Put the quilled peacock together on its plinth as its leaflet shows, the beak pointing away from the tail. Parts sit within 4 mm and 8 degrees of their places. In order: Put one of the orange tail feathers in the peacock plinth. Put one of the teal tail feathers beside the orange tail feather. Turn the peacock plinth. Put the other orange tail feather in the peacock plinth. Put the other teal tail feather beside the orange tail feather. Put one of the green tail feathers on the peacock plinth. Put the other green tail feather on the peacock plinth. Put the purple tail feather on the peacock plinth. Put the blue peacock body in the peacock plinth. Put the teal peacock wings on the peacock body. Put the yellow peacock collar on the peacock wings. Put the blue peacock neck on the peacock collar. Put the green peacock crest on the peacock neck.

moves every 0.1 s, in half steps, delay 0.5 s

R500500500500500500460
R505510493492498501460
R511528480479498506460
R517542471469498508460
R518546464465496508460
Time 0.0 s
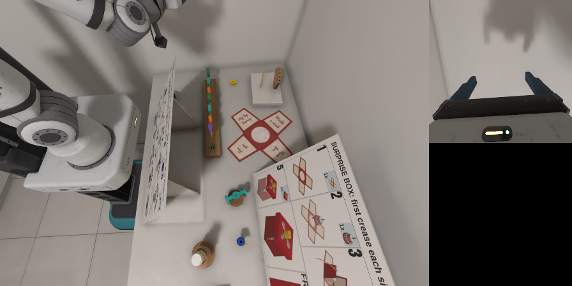C564 R474564405535510593407514533110e390496321

R520548462463496509460
R521548460463496507460
R519548460463496507463
R519548460461496509500
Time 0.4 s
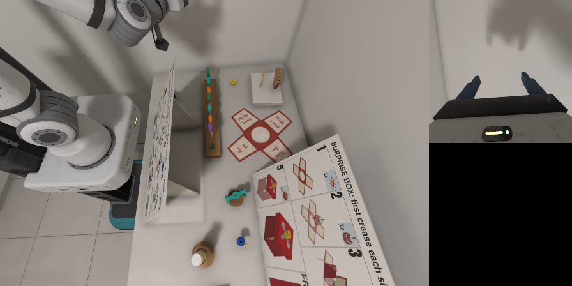C564 R475568402533520592406515531088e390496321

R521548460461498509500
R521548458463498509500
R519548456463496509500
R520546454461496509500
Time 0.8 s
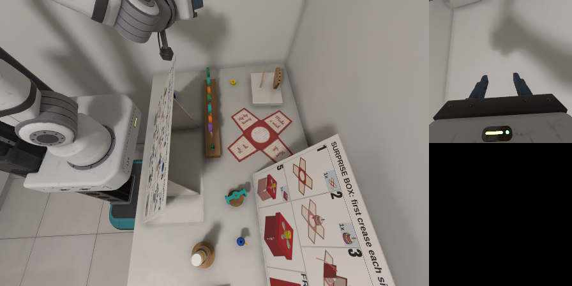C564 R479578394529544585404517523052e390496322

R520544454461496509500
R520546454463496509500
R520546452463496507500
R518546452461496507500
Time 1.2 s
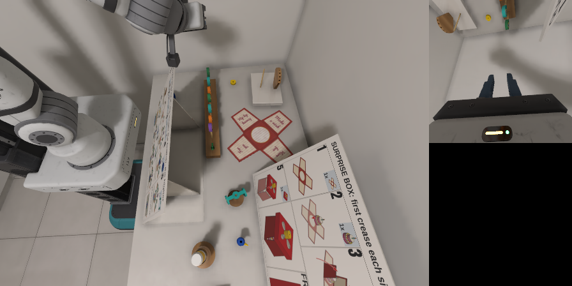C564 R483588386523567571403516516028e394496323

R516546451461496507500
R515548449463496509500
R513550447463496509500
R506554444461496509500
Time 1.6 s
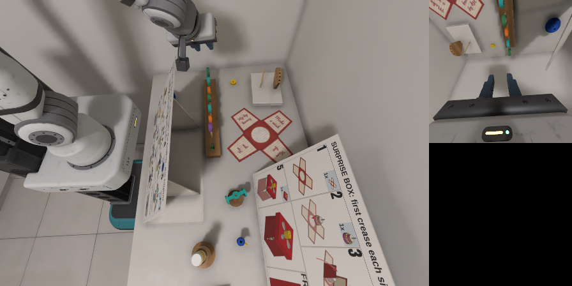C564 R487596377517582554401514510028e401497324

R500558441461496507500
R495562438463496507500
R489564437465496508500
R485564440467498508500
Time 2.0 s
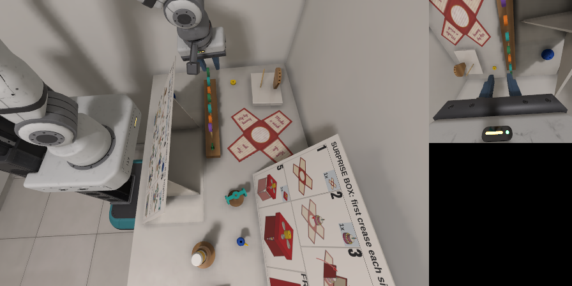C564 R491607365510596527401510503028e409498327

R485560452474498505500
R490552467482498503500
R495534483490498502500
hold
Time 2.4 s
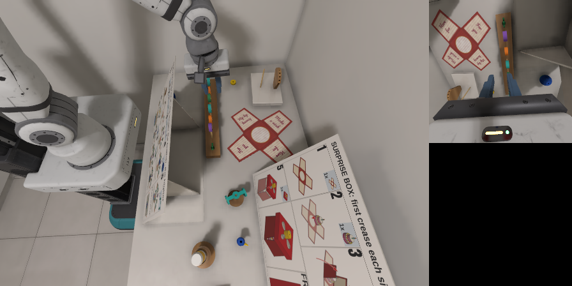C564 R490619353504600501400504498028e418500330

R498502498
hold
hold
R498514500
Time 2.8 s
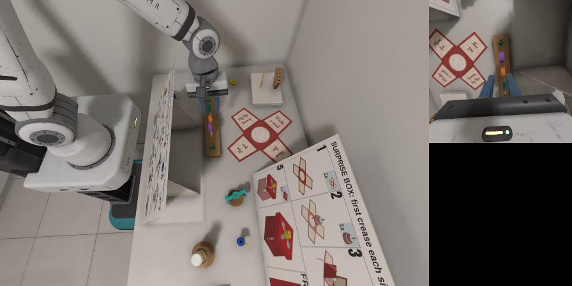C564 R488631344501599485400500496028e426504333

R494536499
R492550499
R494546501500498502479
R494530501
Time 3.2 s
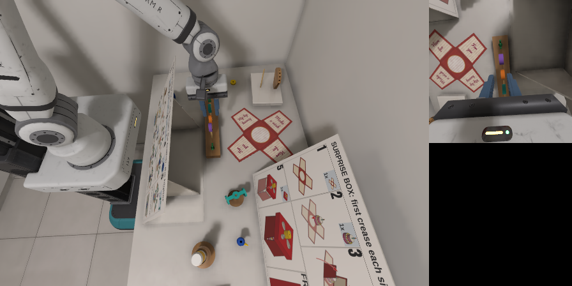C564 R488632344501599484400500495028e428504334

R498514500
hold
R500500500
hold
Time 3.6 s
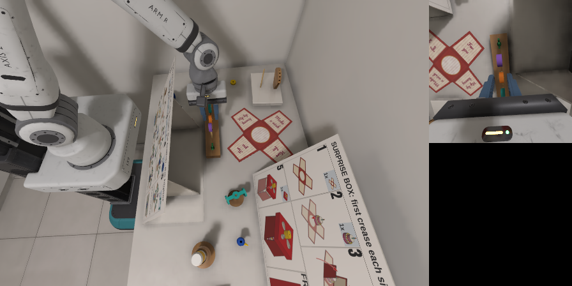C564 R487639344500599484400500495028e432506335

hold
R500478500
R502456500502500500500
R517448503508500499500
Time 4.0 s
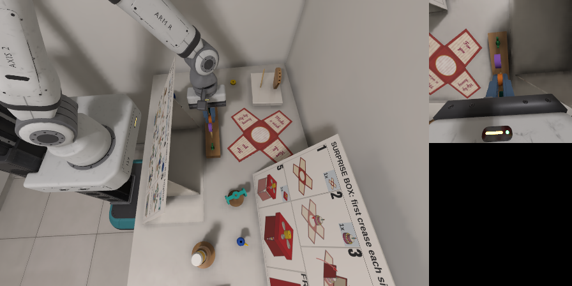C564 R486642344500599484400499495009e435508336

R536458510516502499500
R562476517527502501500
R575490523533502502500
R583498524536502500500
R586498525538502499500
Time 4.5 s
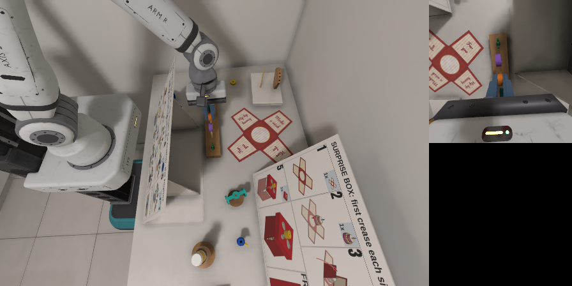C564 R487636344500599485400499494009e431506335

R584496526538502499500
R584496526538502499500
R584496526538502499500
R584496526538502499500
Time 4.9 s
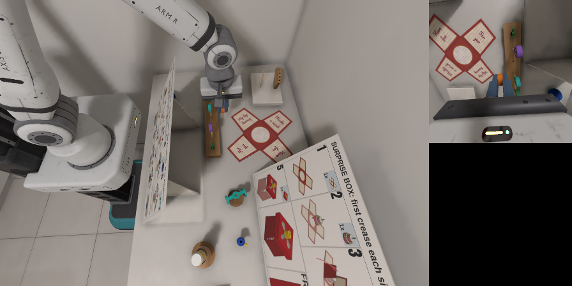C564 R500632348499600505400499496009e434507331

R586496525538502499500
R584496526538504499500
R583494524536504500500
R581494524536502500500
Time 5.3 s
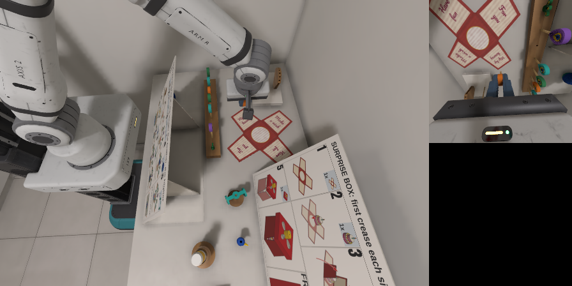C564 R517631353500595531400500498009e445513328

R575494521535502500500
R564496519531502501500
R548496518524502500500
R533500516516502499500
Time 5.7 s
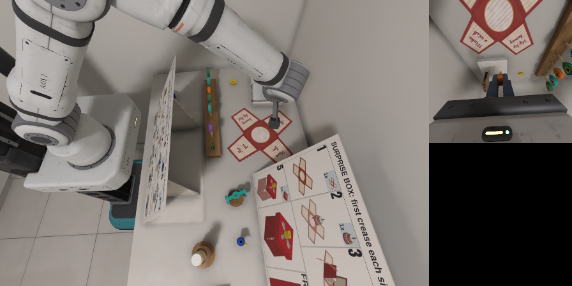C564 R533631358500585553400500500009e458524324

R518500509508502501500
R507498503504500499500
R500500500
hold
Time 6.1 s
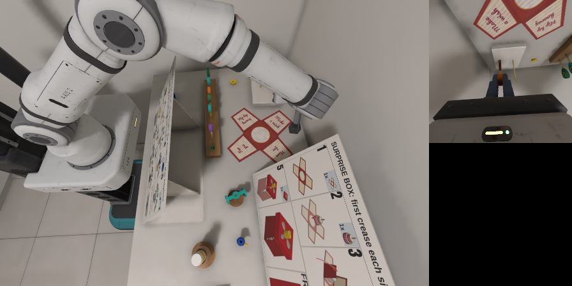C564 R549630363501569573400500501009e470536321

hold
hold
R496498501
R492500501
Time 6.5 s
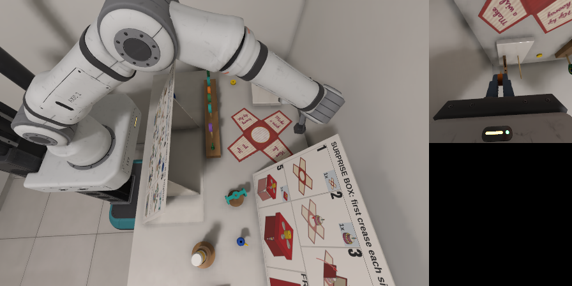C564 R553629365501564577400500502009e473541320

R489500504
R489502504
R489502504
R489502504
R489500504
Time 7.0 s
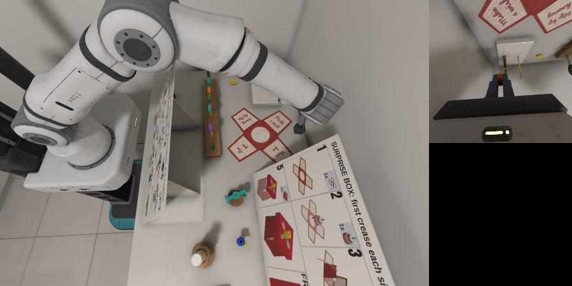C564 R553630365501564577400500502009e473541320

R491502506
R497504509
R500504510
R500506510
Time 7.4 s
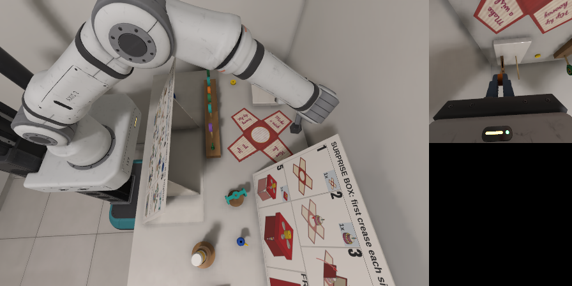C564 R550630365501564577400500502009e472540321

R500504510
R500506510
R500506512
R500506510
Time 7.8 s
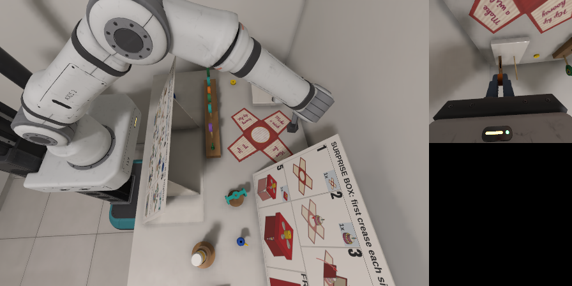C564 R549631367501564577400500502009e472539321

R500504510
R500504510
R501504508
hold
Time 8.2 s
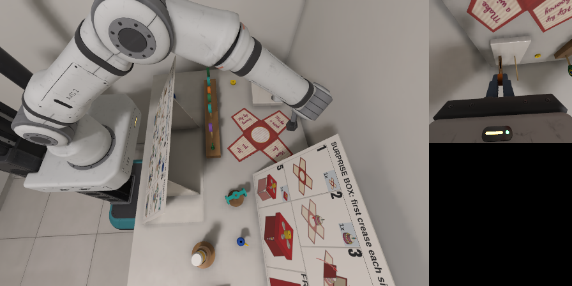C564 R549632369501564577400500502009e472540322

R500500500
hold
hold
hold
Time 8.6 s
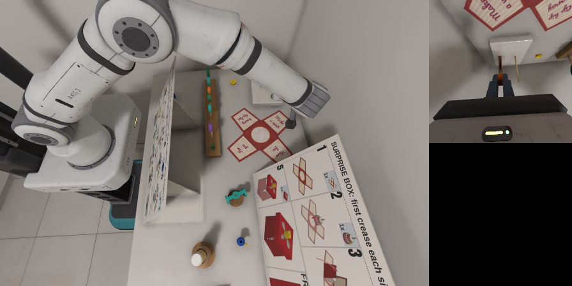C564 R549633371501564577400500502009e472540324

hold
hold
R500500500500500500515
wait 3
R500498498
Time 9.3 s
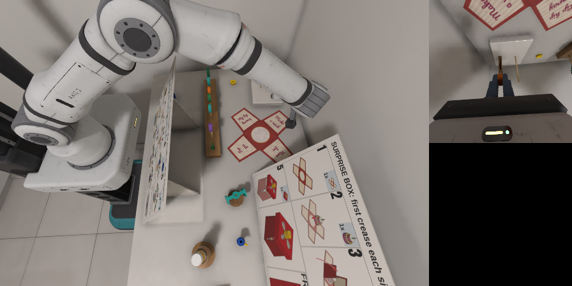C564 R549633371501564577400500502009e473541324

R499486484
R496474464498500500500
R478470455494500501500
R454474459486500500500
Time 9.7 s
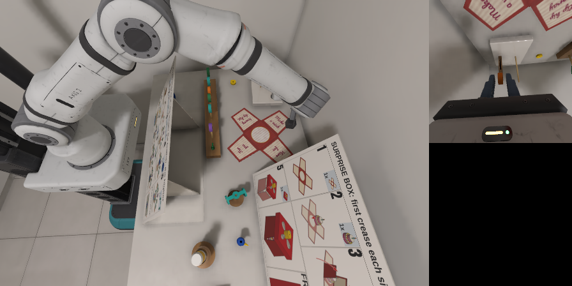C564 R549633371501564577400500502024e473541324

R426486473478498500500
R405494482469496499504
R394500488467496500500
R392500489465496500500
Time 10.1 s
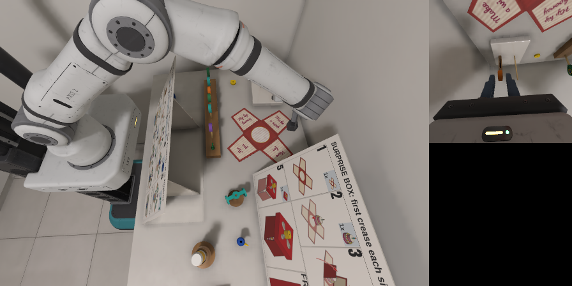C564 R549630367501565576400500502024e472539322

R394500488465496500500
R394500488465496500500
R394500488466496502500
R394500488466496502500
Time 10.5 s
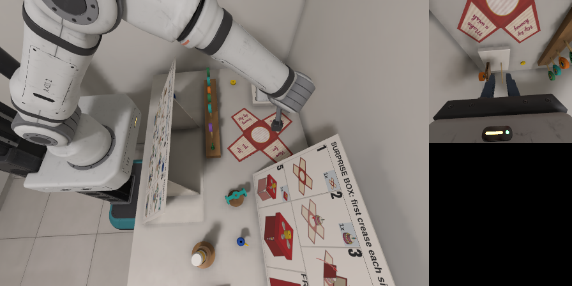C564 R533628361501577564400501500027e461526322

R403500489468496502500
R411500489472496501500
R433508492478498500500
R454518494484498501500
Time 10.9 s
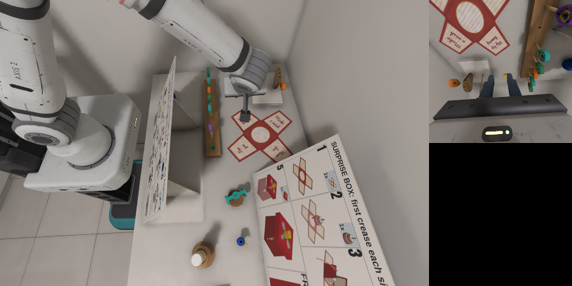C564 R511628359500590544400501498028e445513325

R477516498
hold
hold
R500500500
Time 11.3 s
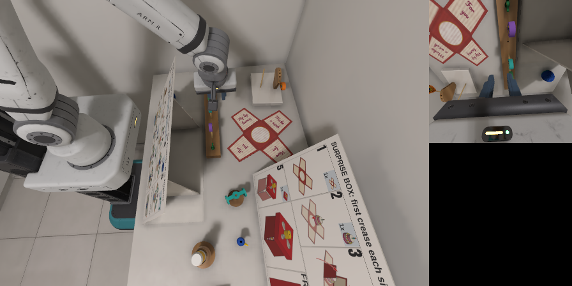C564 R491628356499597524400500495028e429504329

R500504500
R498522498
R496542499
R494550499
R494544499500500500479
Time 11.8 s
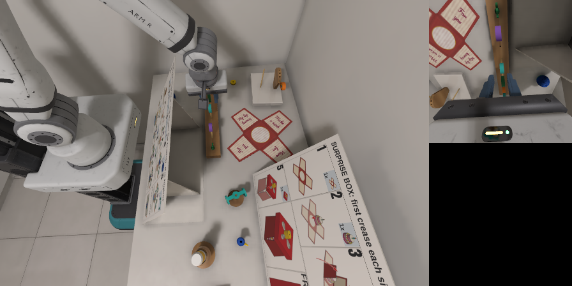C564 R487630355498598519400500495028e426503330

R496526501
R498512500
hold
hold
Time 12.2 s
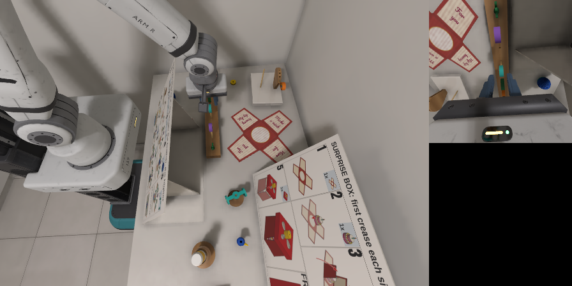C564 R487634355498598519400499494028e430505330

hold
hold
hold
R500478498
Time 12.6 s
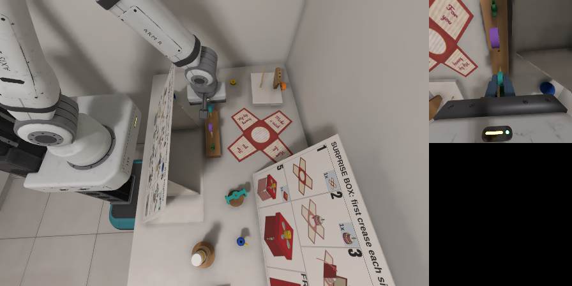C564 R486641355498598519400499494012e434507331

R502458500
R516446501506500499500
R536450508510502500500
R567462512518502501500
R589474519525502502500
R601482521529504501500
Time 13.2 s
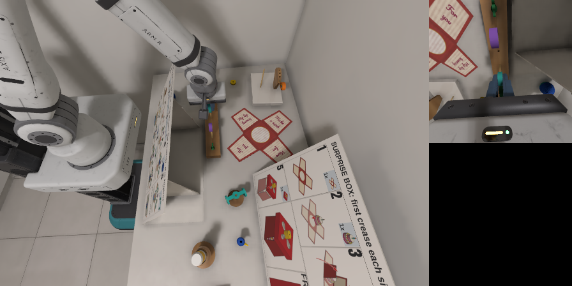C564 R486640355498598520400499494009e433506331

R603482520530504499500
R601480521530504499500
R603480520530504499500
R603480520530504499500
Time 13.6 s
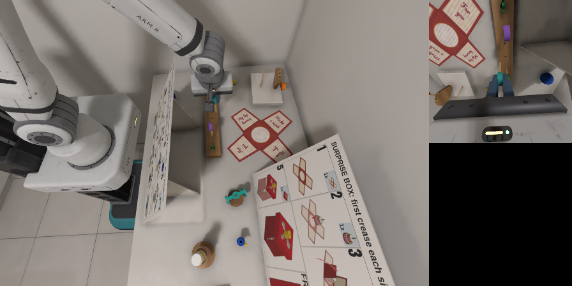C564 R491630356499597524400500495009e431505329

R601480519528504499500
R601478519528504499500
R599480519528504499500
R589482519528502499500
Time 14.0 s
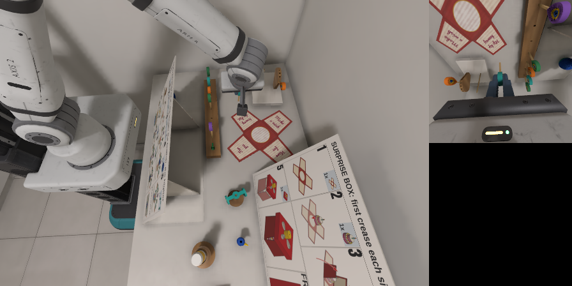C564 R514626361499589546400500498009e444512327

R575486519524502500500
R552496519518502499500
R530506519512502500500
R511506514
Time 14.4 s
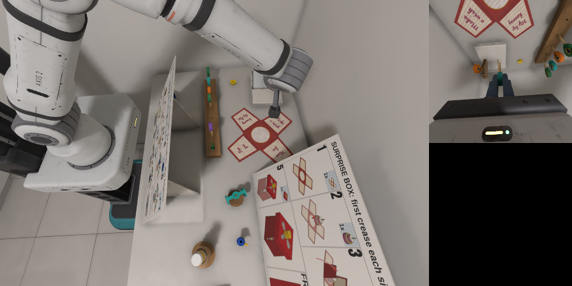C564 R535621365500578563400500501009e458523324

R503502506502502500500
hold
hold
hold
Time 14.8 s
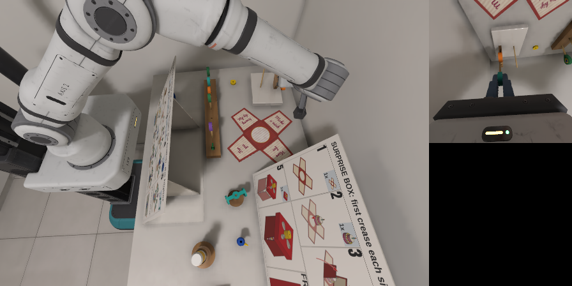C564 R550619369501567574400499502009e468535323

R498500500
R494502501
R491502504
R489502504
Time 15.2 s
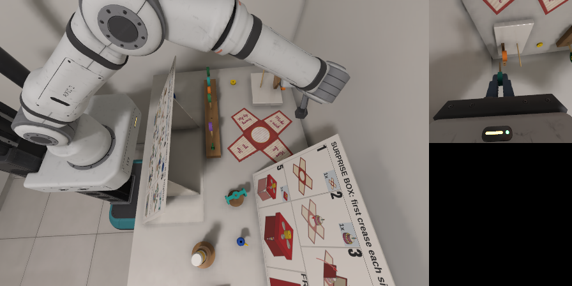C564 R553620371502564577400499503009e470537323

R489502504
R489504504
R491504504
R493504505
R495506507
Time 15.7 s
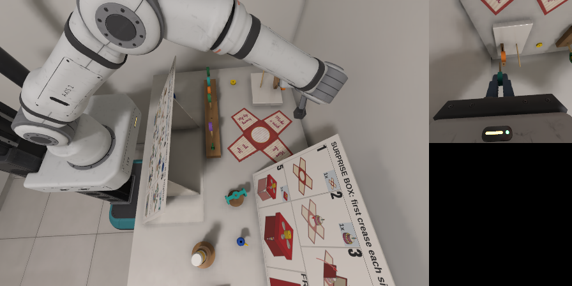C564 R552620371502564577400499503009e469536323

R499508508
R499508508
R501508508
R499510506
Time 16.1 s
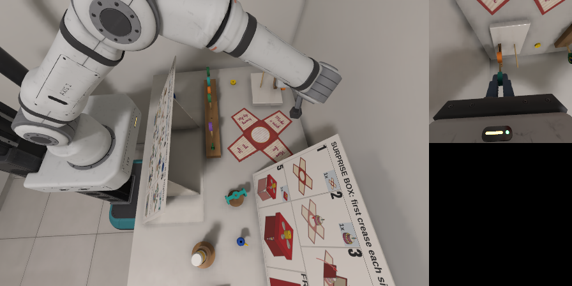C564 R549621372502564576400499503009e468535324

R499510508
R499510508
R499508508
R501508506
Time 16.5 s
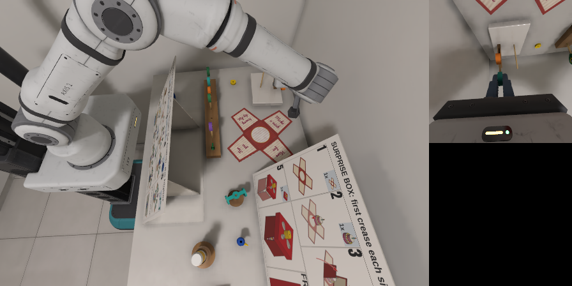C564 R549623373502564577400499503009e469535325

R501506504
hold
hold
R498502502500500500515
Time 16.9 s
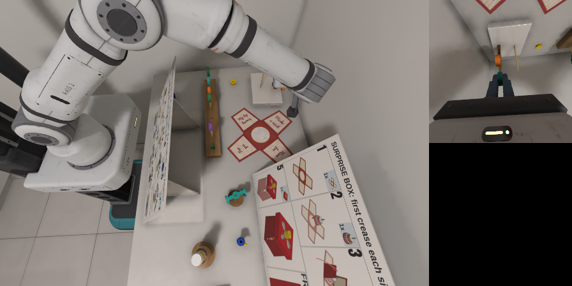C564 R549625375502564576400499503009e469536326

hold
hold
hold
hold
hold
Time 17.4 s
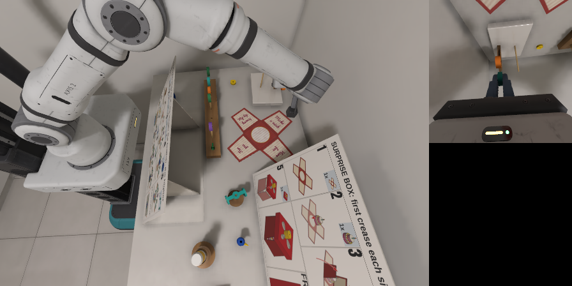C564 R549626376502564577400499503009e470537326

R501494496
R500478480
R498464468498500500500
R498456478488500500500
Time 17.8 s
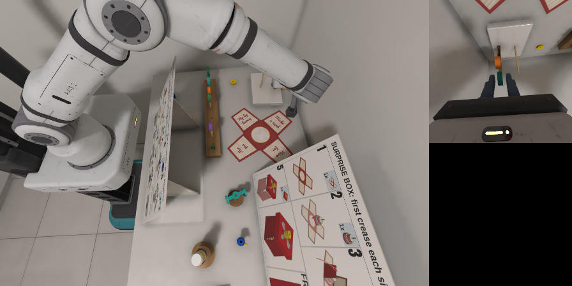C564 R549626376502564577400499503024e470537326

R500460502476500500500
R500474524467500500500
R502492534462500501500
R502508536460500503500
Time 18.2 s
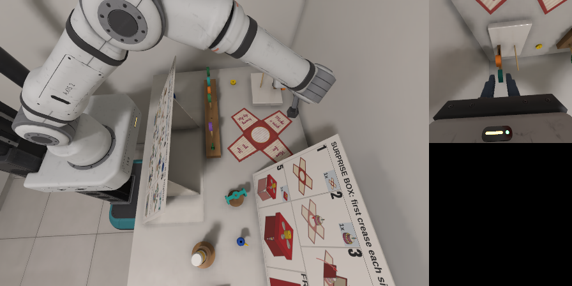C564 R549623374502564577400499503024e469536325

R502518534460500503500
R499528531462500501500
R499530531462500501500
R501530530462500501500
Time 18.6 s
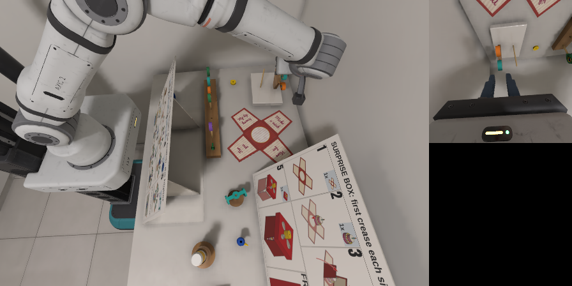C564 R549617375502577564400500503024e465531327

R501530530462500501500
R501530528462500501500
R499526527464500500510
R500522522470500501500
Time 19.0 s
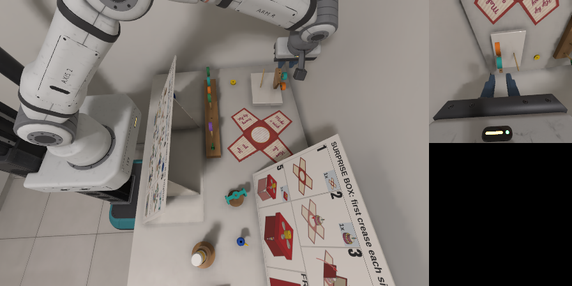C564 R549621381500592540400499503024e465532337

R499516516478500500500
R499510508488500500500
hold
R500500500
